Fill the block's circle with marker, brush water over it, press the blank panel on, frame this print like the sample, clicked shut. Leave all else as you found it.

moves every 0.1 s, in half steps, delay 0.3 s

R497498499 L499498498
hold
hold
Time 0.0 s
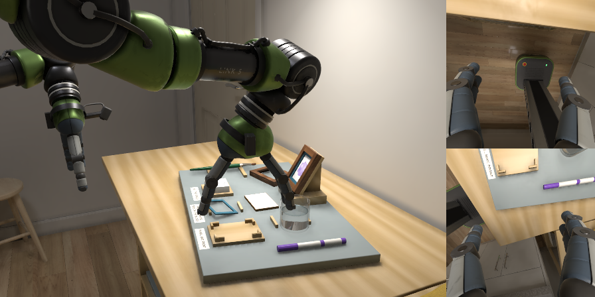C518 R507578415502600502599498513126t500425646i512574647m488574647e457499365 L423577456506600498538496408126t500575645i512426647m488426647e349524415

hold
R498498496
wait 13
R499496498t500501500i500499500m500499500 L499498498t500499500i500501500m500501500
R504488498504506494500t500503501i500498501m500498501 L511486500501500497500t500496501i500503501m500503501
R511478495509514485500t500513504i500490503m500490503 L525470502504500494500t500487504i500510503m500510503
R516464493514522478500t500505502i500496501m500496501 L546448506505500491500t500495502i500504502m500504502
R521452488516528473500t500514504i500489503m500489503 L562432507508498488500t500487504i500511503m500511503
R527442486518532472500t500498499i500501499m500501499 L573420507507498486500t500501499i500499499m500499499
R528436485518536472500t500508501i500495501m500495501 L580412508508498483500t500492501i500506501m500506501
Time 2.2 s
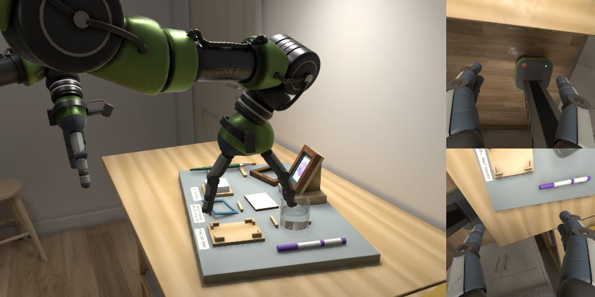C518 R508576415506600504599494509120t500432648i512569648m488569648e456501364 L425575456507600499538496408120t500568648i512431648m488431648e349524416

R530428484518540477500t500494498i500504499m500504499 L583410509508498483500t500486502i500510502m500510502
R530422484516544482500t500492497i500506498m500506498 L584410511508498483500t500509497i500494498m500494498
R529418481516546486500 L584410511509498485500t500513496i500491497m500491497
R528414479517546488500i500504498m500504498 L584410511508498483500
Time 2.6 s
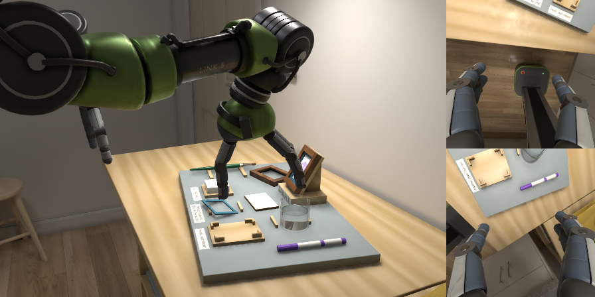C518 R513566413523597511597478490110t500437649i512564649m488564649e448509356 L437562458515599503539497408109t500562649i512436649m488436649e354525421

R524412476517546490500 L583410509508500483500
R522408475520544491500 L583408509508500483500
R516406473521544493500 L583408509508498483500
R514406472522544495500 L583408509508498483500
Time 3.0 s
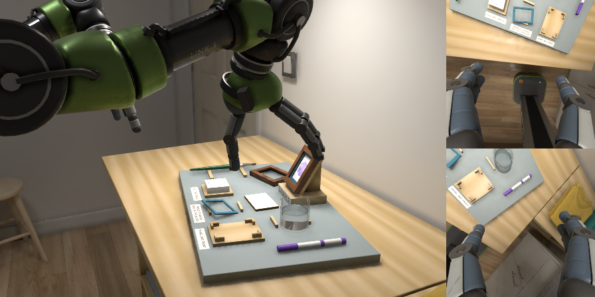C518 R518553411534593513589473463125t500429646i512570647m488570647e445513351 L452548460523597508539498408123t500571646i512430647m488430647e363526427

R510404469523544496500 L581410510508498483500
R507402471523544498500 L581410510509498485500
R503402468524544500500 L582410512509498485500
R499400468527542501500 L583410509509498485500
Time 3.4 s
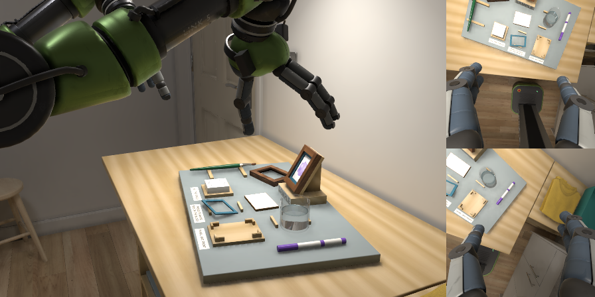C518 R522538407540590514576476439125t500428646i512571647m488571647e443515347 L466533461532594512540499408125t500572646i512429647m488429647e374524433

R495400465528540503500 L578414509508500483500
R491402465528538505500 L571422508509500485500
R489414470524532505500 L558436507508500488500
R489430476521526502500 L542450505505498491500
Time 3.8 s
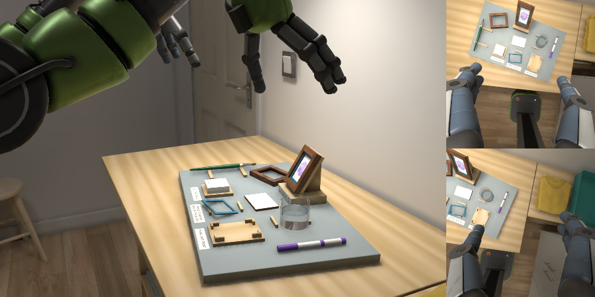C518 R523522402544588516558486420126t500428646i512571647m488571647e443515345 L480518464539590517541500409125t500572646i512429647m488429647e387521439

R492456486513516501500 L525470502
R494478492 L512484501500500496500
hold
hold
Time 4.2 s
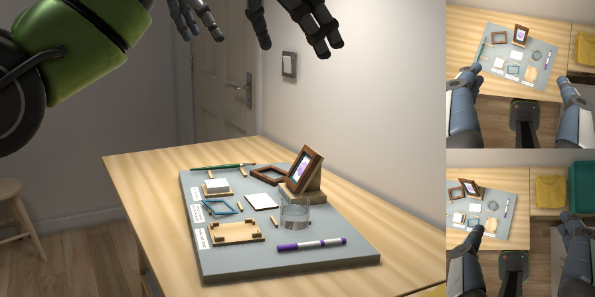C518 R521509397546587520543498410126t500428646i512571647m488571647e444516343 L489508465544587520541500409125t500572646i512429647m488429647e397516442

hold
hold
hold
L495498498
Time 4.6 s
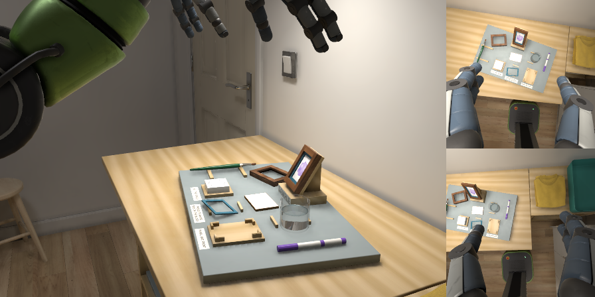C518 R521507397546586521541500409126t500428646i512571647m488571647e443516342 L490507465546587520541500409125t500572646i512429647m488429647e398516443

R497498497
L495498498
hold
L497498497
R497498499
hold
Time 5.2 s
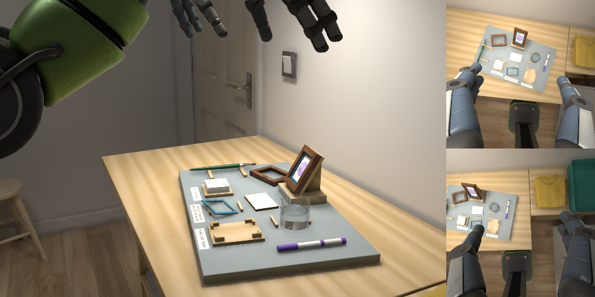C518 R521507397546586521541500409126t500428646i512571647m488571647e443516342 L490507465546587520541500409125t500572646i512429647m488429647e398516443

hold
R497504499 L497504499
R497514499e503514503 L497514499e503514501
R497528499e503528503 L497528499e503528501
R497542499e505544502 L497542499e505544502
R497552499e503552501 L497552499e503552501
R497564499e497558499 L498564501e497558499
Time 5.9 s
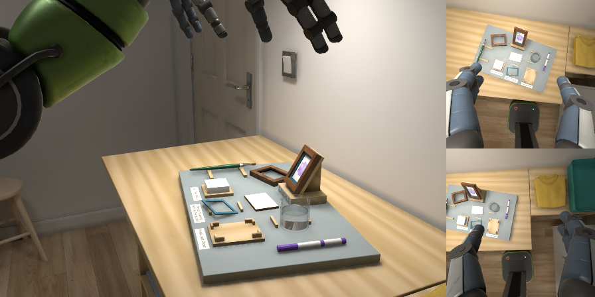C518 R521508397546586521541500409126t500428646i512571647m488571647e443516342 L490508465546587520541500409125t500572646i512429647m488429647e398516443

R497566499e497558499 L497566499e497558497
R497562499e500556500 L497562499e497556499
R497556499e503554501 L497556499e500554500
R497554499e503554501 L497554499e502554499
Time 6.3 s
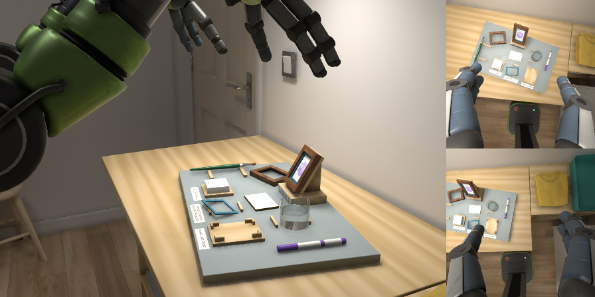C518 R521516397546586521541500409126t500428646i512571647m488571647e443524342 L490516465546587520541500409125t500572646i512429647m488429647e398524443

R497556499e503554501 L497554499e502554499
R499554498e503554503 L497552499e503554501
R497554499e503554503 L497554499e503554501
R497554499e503554503 L499554498e503554501
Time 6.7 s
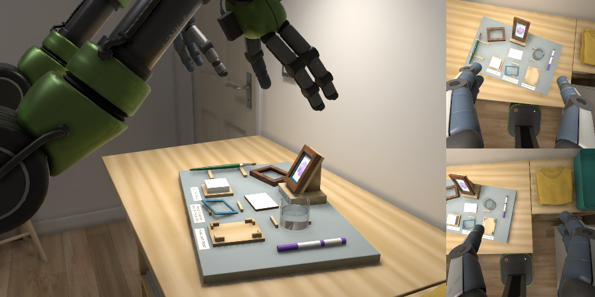C518 R521526397546586521541500409126t500428646i512571647m488571647e443534342 L490526465546587520541500409125t500572646i512429647m488429647e397534442

R497552499e503554503 L499552498e503554501
R497552499e503554503 L497552499e503554501
R497554499e503554501 L497554499e503554501
R497554499e503554501 L497554499e503554501
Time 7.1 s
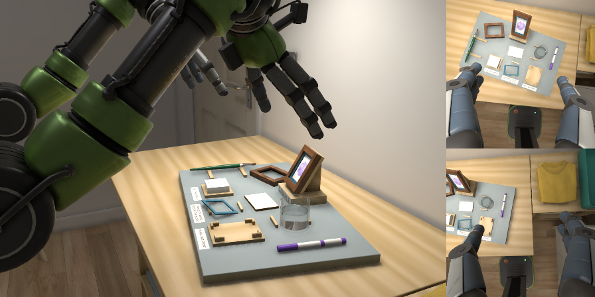C518 R521535397546586521541500409126t500428646i512571647m488571647e442543342 L490535465546587520541500409125t500572646i512429647m488429647e397543442

R497554499e503554501 L497554499e502554499
R499552498e503552503 L497552499e503554501
R499552498e503552503 L497552499e503554501
R499552498e503552503 L497552499e503554501
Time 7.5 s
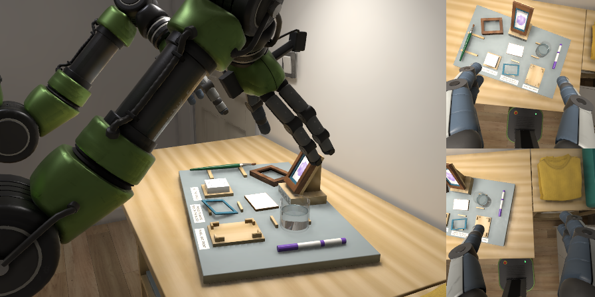C518 R521544397546586521541500409126t500428646i512571647m488571647e442552342 L490544465546587520541500409125t500572646i512429647m488429647e397552442

R497548499e506552504 L497548499e505552502
R497538499e509548505 L499538498e511548504
R497524499e509532505 L499524498e510532502
hold
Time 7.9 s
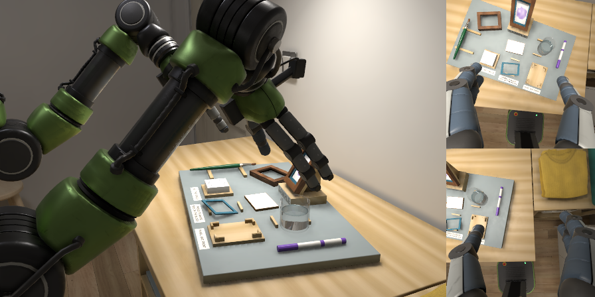C518 R521553396546586521541500409126t500428646i512571647m488571647e443561342 L490553465546587520541500409125t500572646i512429647m488429647e397561442

R497502499
hold
hold
B501502499
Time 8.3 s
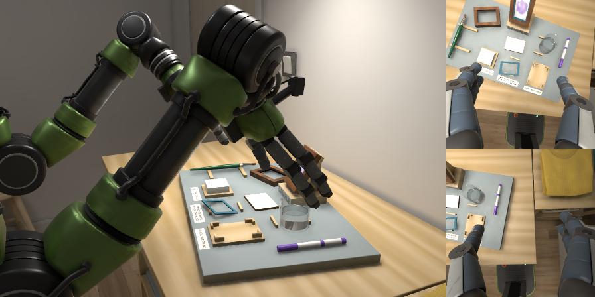C518 R521558397546586521541500409126t500428646i512571647m488571647e444567342 L490558465546587520541500409125t500572646i512429647m488429647e398567443

B503510495
L498500501 B508522488
B513534480
B517545475
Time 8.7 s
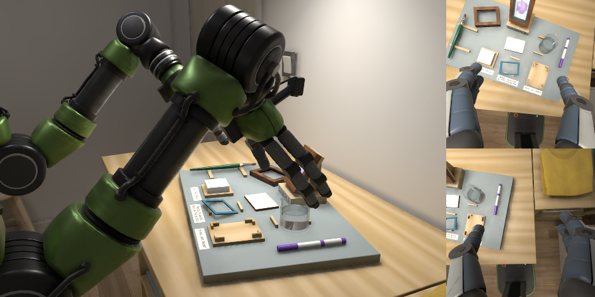C518 R521558396546586521541500409126t500428646i512571647m488571647e443567342 L490558465546587520541500409125t500572646i512429647m488429647e398567443

B520553471
B522559467
B524562464
B524563464
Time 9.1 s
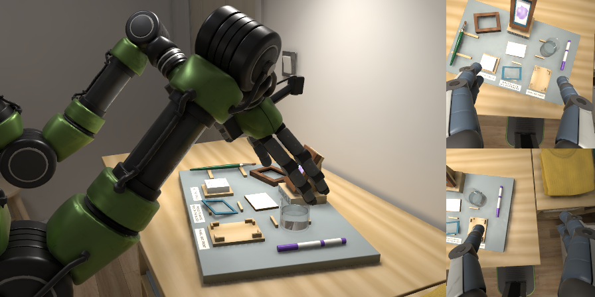C518 R521558401547586519537500407126t500428646i512571647m488571647e441567351 L494558471547587518536500407125t500572646i512429647m488429647e401567454

B524562465
B522557467
B519551471
B515542477
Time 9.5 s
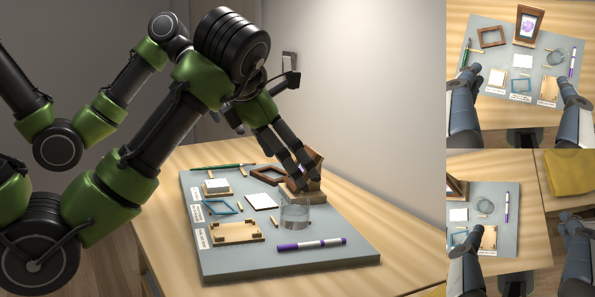C518 R523558413548586514527500404126t500428646i512571647m488571647e438567371 L502558485548587513527500404125t500572646i512429647m488429647e408567477

B511531483
B507518489
hold
hold
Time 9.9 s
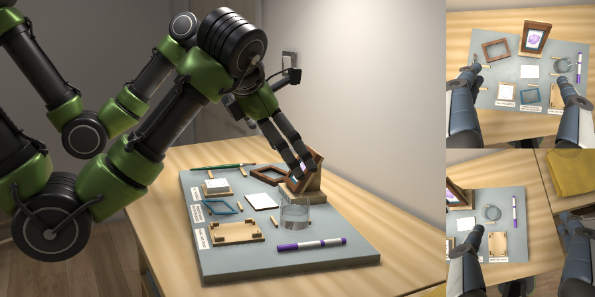C518 R525558423549586510519500402126t500428646i512571647m488571647e437567387 L511559497549587509519499402125t500572646i512429647m488429647e416567496

hold
hold
hold
hold
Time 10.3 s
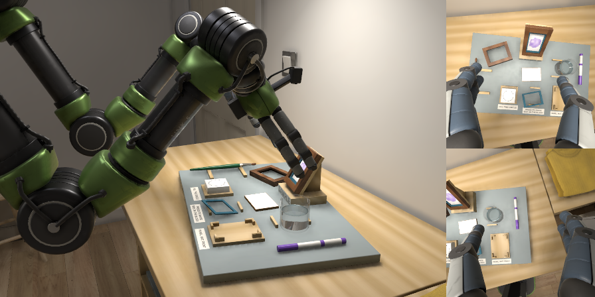C518 R526558424550586509517500402126t500428646i512571647m488571647e437567390 L513558498549587508517500401125t500572646i512429647m488429647e418567499

hold
hold
hold
hold
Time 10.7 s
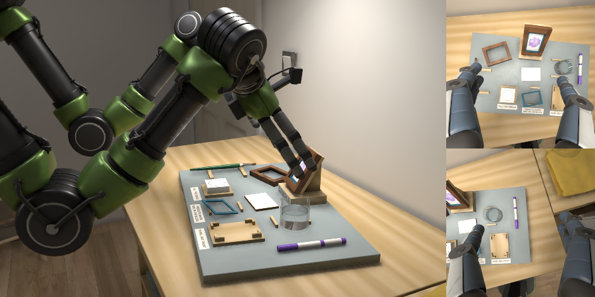C518 R526558424550586509518500402126t500428646i512571647m488571647e437567391 L513558498549587508517500401125t500572646i512429647m488429647e418567499

hold
hold
hold
hold
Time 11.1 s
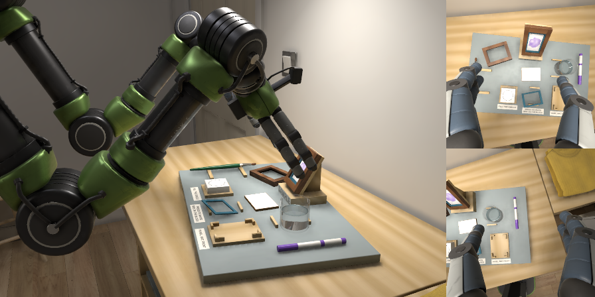C518 R526558424550586509517500402126t500428646i512571647m488571647e437567391 L513558498549587508517500401125t500572646i512429647m488429647e418567499

R500520504498500510500t500507500i500492500m500492500 Lt500492500i500508500m500508500
R501544508496500520500t500511500i500488500m500488500 Lt500488500i500511500m500511500
R504576514493500534500t500511500i500489500m500489500 Lt500489500i500511500m500511500
R506596517493500543500t500510499i500489499m500489499 Lt500489499i500510499m500510499
R506608519493500547500t500510500i500489500m500489500 Lt500489500i500511500m500511500
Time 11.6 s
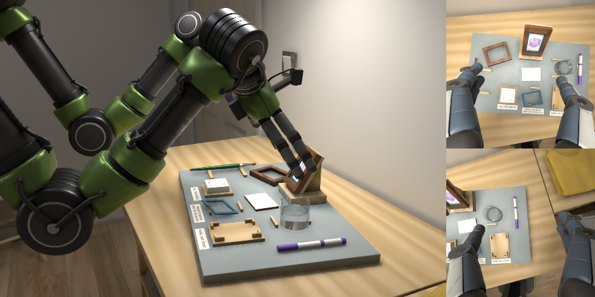C518 R526560424548587508517500402118t500432646i512567647m488567647e437567391 L513558498549587508517500401117t500568646i512433647m488433647e418567499

R506612519491500548500t500510500i500488500m500488500 Lt500489500i500511500m500511500
R506612519491500548500t500511500i500488497m500488497 Lt500488497i500512498m500512498
R505610520492500545500t500511496i500488493m500488493 Lt500488493i500511494m500511494
R502596514496500535500t500511492i500487487m500487487 Lt500487488i500512489m500512489
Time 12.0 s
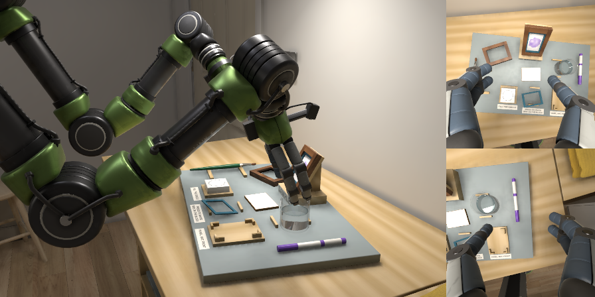C518 R527575427526596505517500402090t500445646i512552647m488552647e441565392 L513558498549587508517500401089t500553646i512447647m488447647e418567499

R500578509496500521500t500512486i500488487m500488487 Lt500487487i500513486m500513486
R499548503t500512487i500489491m500489491 Lt500489490i500512489m500512489
Rt500511491i500490496m500490496 Lt500489495i500511494m500511494
R497506499t500511496i500491499m500491499 Lt500491498i500510498m500510498
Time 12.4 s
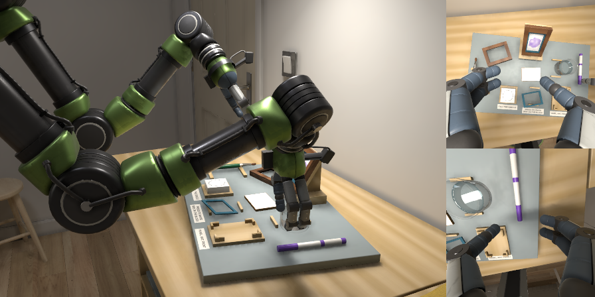C518 R527593430502600501518500402060t500459641i512536637m488536637e447561395 L513558498549587508517500401058t500538637i512463639m488463639e418567499

Rt500509498i500494499m500494499 Lt500494499i500506499m500506499
Ri500494499m500494499 Lt500494500i500505500m500505500
Rt500505500 Lt500497498i500502499m500502499
Rt500503499 Lt500490495i500508497m500508497
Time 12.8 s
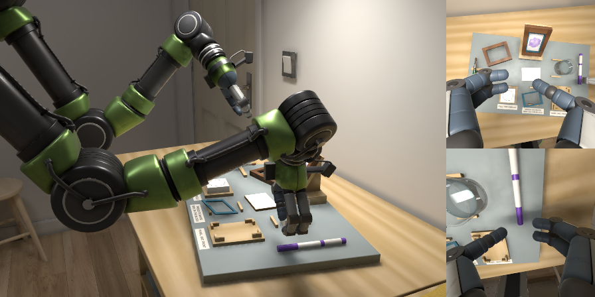C518 R527598430500600500518500402034t500473630i512524631m488524631e448560395 L513558498549587508517500401032t500525630i512476631m488476631e418567499

Rt500509495i500493497m500493497 Lt500497498i500502499m500502499
Rt500502499i500498499m500498499 Lt500491496i500507498m500507498
Rt500507497i500495498m500495498 Lt500501502i500500501m500500501
Rt500497503i500502502m500502502 Lt500504503i500499502m500499502
